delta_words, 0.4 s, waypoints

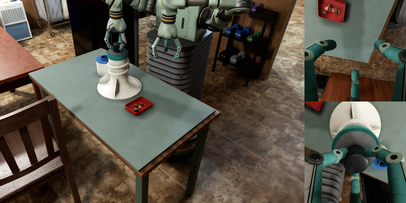R -158 542 1164, -1 100 0, -73 0 69, 34, tips 0 -24 145, 23 13 145, -21 12 146. L 82 509 1034, 0 100 0, 2 0 100, 80, tips 0 48 147, 42 -24 147, -42 -24 146. Base. Camera 1550, 2 61 80, 100 -3 0

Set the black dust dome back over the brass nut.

R down 23 away 1 tipaway 0 close 15t500535478i458476464m541475464 L right 0 tipaway 0 open 1t500500500i500500500m500500500 B500500500
